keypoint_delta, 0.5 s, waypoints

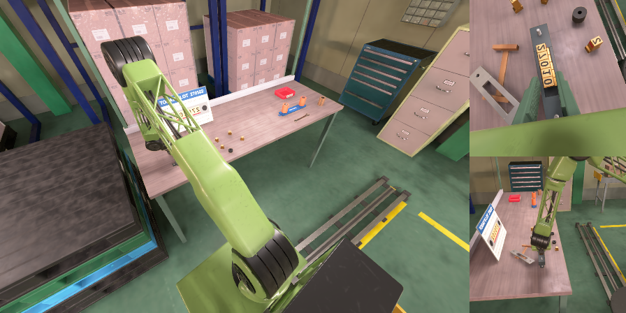R -295 837 805, 54 77 34, 53 0 -84, 29. Base. Camera 886, 0 73 68, 100 0 0

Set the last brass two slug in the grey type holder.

R561484463476500519498500513
